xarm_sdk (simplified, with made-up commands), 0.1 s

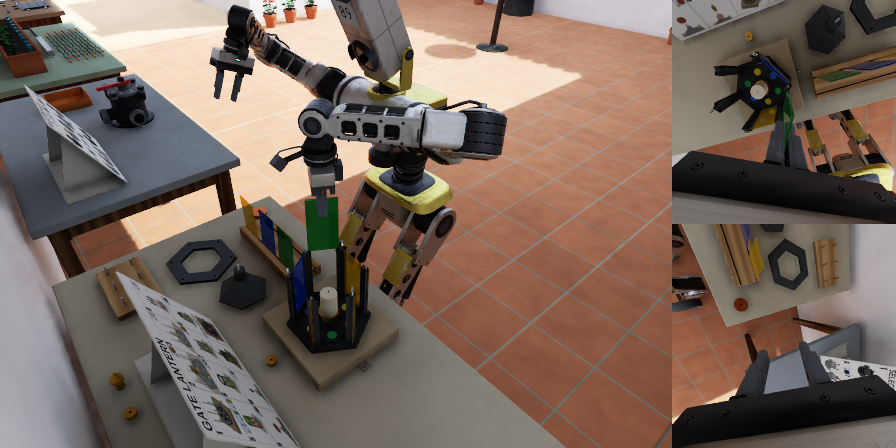R 347 -340 388, 39 0 -92, 92 0 39, 42. L 401 195 314, 0 0 -100, -50 -87 0, 2. Base. Camera 838 826 873, -47 -63 -62, -79 61 -1
right.set_servo_cartesian([346.9, -339.8, 387.7, 157.1, 0.0, 89.9])
right.set_gripper_position(326)
left.set_servo_cartesian([400.7, 195.2, 313.5, -179.8, 0.0, -29.8])
left.set_gripper_position(19)
base.move(0.0, 0.0, 0.0)

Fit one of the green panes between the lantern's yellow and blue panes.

right.set_servo_cartesian([346.6, -339.9, 387.4, 157.1, -0.1, 89.9])
left.set_servo_cartesian([400.5, 195.1, 308.0, -179.8, -0.1, -29.8])
left.set_gripper_position(3)
base.move(0.2, 0.1, 0.0)
